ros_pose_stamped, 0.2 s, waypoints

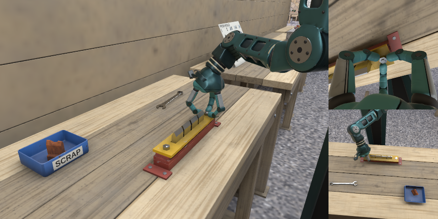R 268 -197 46, 0 0 -100, -98 -21 0, 19, tips 0 -18 135, 15 9 135, -16 9 135. Base. Camera 301 563 389, 13 -91 -40, -99 -15 1
pose: {position: {x: 0.2683, y: -0.1968, z: 0.0456}, orientation: {x: 0.777, y: -0.630, z: 0.001, w: 0.001}}
gripper: {position: 0.0190}
thumb: {thumb_x: 0.0000, thumb_y: -0.0179, thumb_z: 0.1351}
index: {index_x: 0.0151, index_y: 0.0087, index_z: 0.1351}
middle: {middle_x: -0.0157, middle_y: 0.0091, middle_z: 0.1351}
base: {forward: 0.0000, left: 0.0000, turn_left: 0.000}

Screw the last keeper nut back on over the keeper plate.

pose: {position: {x: 0.2680, y: -0.1968, z: 0.0448}, orientation: {x: 0.892, y: -0.451, z: 0.004, w: 0.001}}
gripper: {position: 0.0000}
thumb: {thumb_x: 0.0000, thumb_y: -0.0077, thumb_z: 0.1310}
index: {index_x: 0.0031, index_y: 0.0017, index_z: 0.1281}
middle: {middle_x: -0.0031, middle_y: 0.0016, middle_z: 0.1283}
base: {forward: -0.0006, left: 0.0000, turn_left: 0.000}
